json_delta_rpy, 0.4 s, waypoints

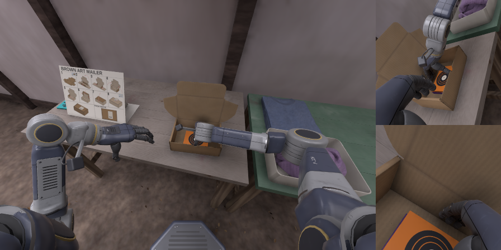R 559 -46 33, 8 9 -99, 98 -16 6, 96, tips 15 -31 113, 22 107 123, 4 106 125, -12 105 121, -28 113 96. L 373 191 198, 8 -13 -99, -50 85 -15, 96, tips 15 20 119, 21 -112 120, 4 -113 121, -12 -114 118, -28 -111 98. Base. Head 0 48. Camera 113 1 624, 67 0 -75, 0 -100 0

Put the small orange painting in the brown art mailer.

{"right": {"position": {"x": -3.3, "y": -1.5, "z": 55.6}, "rotation": {"roll": 0.0, "pitch": 0.0, "yaw": 0.5}, "thumb": {"thumb_x": 0.2, "thumb_y": 11.4, "thumb_z": 6.3}, "index": {"index_x": -1.1, "index_y": 3.4, "index_z": -1.5}, "middle": {"middle_x": 0.0, "middle_y": 3.9, "middle_z": -1.5}, "ring": {"ring_x": 0.0, "ring_y": 6.0, "ring_z": -1.5}, "little": {"little_x": -0.2, "little_y": -5.0, "little_z": 3.9}}, "left": {"position": {"x": -1.3, "y": 0.6, "z": -2.0}, "rotation": {"roll": 0.7, "pitch": 0.6, "yaw": -0.4}, "thumb": {"thumb_x": 0.0, "thumb_y": -8.4, "thumb_z": 1.8}, "index": {"index_x": -0.5, "index_y": 3.6, "index_z": 1.4}, "middle": {"middle_x": 0.0, "middle_y": 2.5, "middle_z": 1.1}, "ring": {"ring_x": -0.1, "ring_y": -0.3, "ring_z": -0.4}, "little": {"little_x": 0.2, "little_y": -0.1, "little_z": -0.2}}, "head": {"pan": -0.1, "tilt": -0.1}}
